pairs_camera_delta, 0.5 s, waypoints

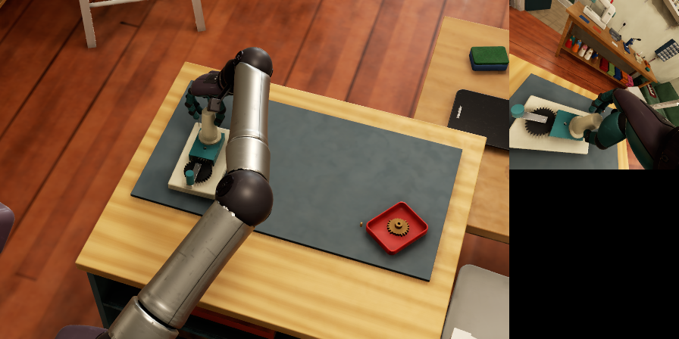R -104 -118 1880, 1 60 80, -84 -42 33, 35, tips 15 22 124, 24 71 125, 6 72 125, -10 40 66, -22 39 60. Base. Camera 1555, 0 -60 -80

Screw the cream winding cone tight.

position x=+1 y=+1 z=+1 rotation rx=-0.3 ry=-21.9 rz=-27.7 grip=-10 thumb thumb_x=+0 thumb_y=+4 thumb_z=+0 index index_x=+0 index_y=-6 index_z=+0 middle middle_x=+0 middle_y=-6 middle_z=+0 ring ring_x=+0 ring_y=+0 ring_z=+0 little little_x=+1 little_y=+0 little_z=+0 | base forward=+0 left=+0 turn_left=+0.0
